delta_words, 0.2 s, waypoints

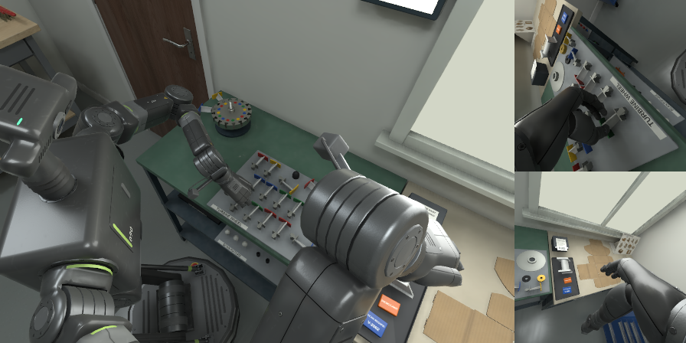R 175 402 140, 0 100 0, 98 0 22, 96, tips 15 -12 123, 21 106 124, 4 106 125, -13 107 122, -28 104 102. L -79 882 538, -1 92 40, -77 -26 58, 15, tips 15 -32 124, 24 -62 125, 7 -62 125, -10 -40 66, -21 -39 60. Base. Camera 943, -1 80 59, 100 1 0

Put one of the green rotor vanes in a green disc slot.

L down 11 close 1t500500500i500500500m500501500r500500500l501500499 B500500500
